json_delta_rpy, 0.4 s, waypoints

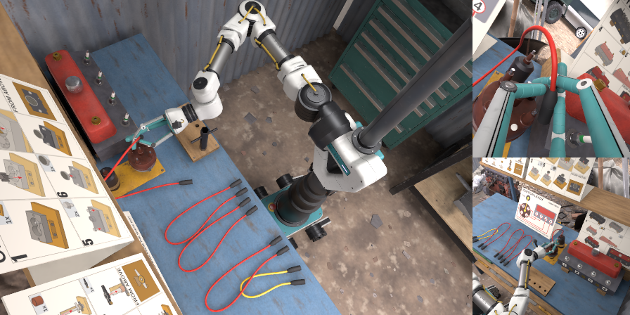R 628 -376 182, 97 -4 -25, 0 -99 14, 34, tips 0 17 191, -13 -19 189, 30 -1 186. Camera 664 140 1218, -29 -28 -91, -87 47 13

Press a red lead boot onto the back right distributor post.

{"arm": {"position": {"x": -0.3, "y": 0.2, "z": 25.9}, "rotation": {"roll": 0.1, "pitch": -0.1, "yaw": 0.0}, "grip": 0.09, "thumb": {"thumb_x": 0.0, "thumb_y": -3.0, "thumb_z": 3.0}, "index": {"index_x": -6.0, "index_y": 8.5, "index_z": 1.5}, "middle": {"middle_x": -12.0, "middle_y": -9.0, "middle_z": 5.0}}}
